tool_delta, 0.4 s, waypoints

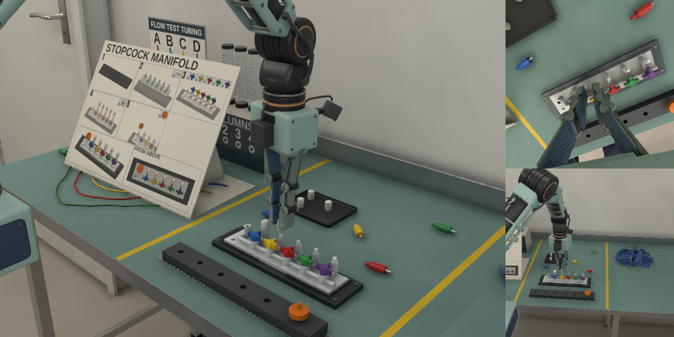R 43 437 822, -1 100 -1, 58 0 -82, 12. Base. Camera 520, 0 40 92, 100 1 0

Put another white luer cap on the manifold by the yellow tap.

R500501513500500500488
